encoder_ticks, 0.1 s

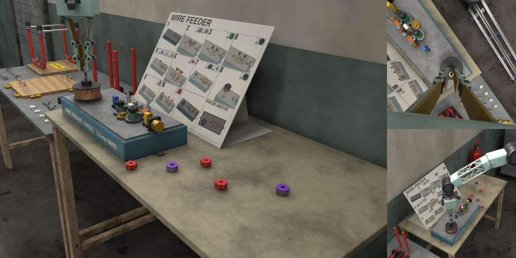R joints -38 52 68 0 60 -6, 795 599 1020, 0 0 -100, -70 71 0, 14. Torso joints 157. Base. Camera 309 -644 1308, 57 73 -38, 79 -61 1
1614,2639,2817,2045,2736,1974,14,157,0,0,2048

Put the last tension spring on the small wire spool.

1614,2644,2821,2045,2727,1974,0,157,0,0,2048
